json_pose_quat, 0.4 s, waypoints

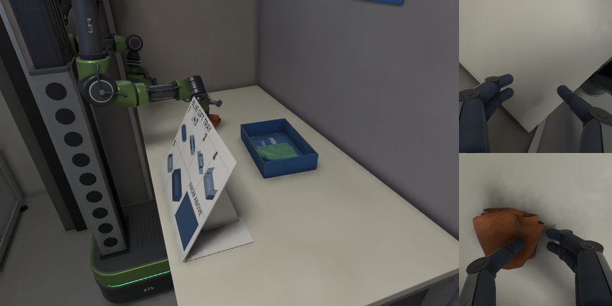R 399 -43 32, 9 18 -98, -44 -88 -20, 33, tips 0 -26 145, 12 24 147, -12 24 147. L 189 204 113, 37 4 -93, -78 -52 -34, 66, tips 0 42 146, 12 -41 146, -12 -41 147. Base. Camera 156 -1223 625, 24 81 -53, 95 -30 -4
{"right": {"position": [0.399, -0.043, 0.032], "rotation": [0.098, -0.969, 0.228, -0.022], "gripper": 0.033, "thumb": [0.000, -0.026, 0.145], "index": [0.012, 0.024, 0.147], "middle": [-0.012, 0.024, 0.147]}, "left": {"position": [0.189, 0.204, 0.113], "rotation": [0.109, -0.858, 0.477, -0.157], "gripper": 0.066, "thumb": [0.000, 0.042, 0.146], "index": [0.012, -0.041, 0.146], "middle": [-0.012, -0.041, 0.147]}, "base": [0.000, 0.000, 0.000]}

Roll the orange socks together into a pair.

{"right": {"position": [0.396, -0.048, 0.033], "rotation": [0.028, -0.973, 0.229, -0.005], "gripper": 0.032, "thumb": [0.000, -0.025, 0.145], "middle": [-0.012, 0.025, 0.147]}, "left": {"gripper": 0.067, "middle": [-0.012, -0.041, 0.146]}}
